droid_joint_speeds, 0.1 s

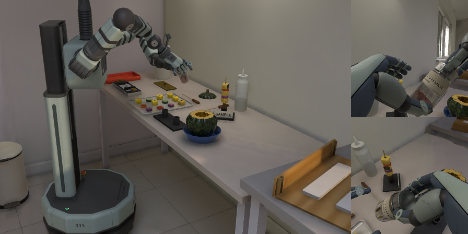R joints 139 19 62 117 57 7 67, 514 -24 263, 30 62 -72, 73 -64 -25, 34, tips 12 17 104, 18 63 105, 4 64 105, -10 58 102. L joints 110 47 37 119 -43 18 -45, 523 44 238, 23 -90 -36, -85 -1 -52, 70, tips 12 2 104, 17 -81 105, 3 -81 105, -11 -81 102. Torso joints 595. Base. Camera 456 -1873 747, 2 93 -37, 100 -1 1

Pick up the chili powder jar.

[0.01, -0.01, 0.01, 0.01, 0.01, 0.00, 0.01, 0.76, 0.000, 0.000, 0.000, 0.000, 0.000, 0.000, 0.000, 0.000, 0.000, 0.000, 0.000, 0.000, 0.00, 0.01, 0.00, 0.01, 0.00, 0.00, -0.01, 0.12, 0.000, 0.000, 0.000, 0.000, 0.000, 0.000, 0.000, 0.000, 0.000, 0.000, 0.000, 0.000, 0.000, -0.001, -0.021, -0.07]
